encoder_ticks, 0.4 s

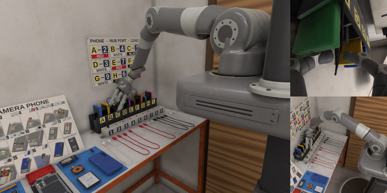R joints 16 71 -8 62 -101 -64 -8, 808 -85 925, 35 54 -76, -84 55 1, 17, tips 0 -21 158, 30 125 157, 0 19 160, -30 125 157. Torso joints 901. Base. Camera -107 535 1267, 68 -68 -27, -72 -70 -4
2227,2860,1959,2751,900,1322,1953,17,0,-21,158,30,125,157,0,19,160,-30,125,157,901,0,0,2048

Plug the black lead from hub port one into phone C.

2246,2858,1973,2741,876,1307,1969,25,0,-28,159,30,124,156,0,20,160,-30,125,157,901,0,0,2048
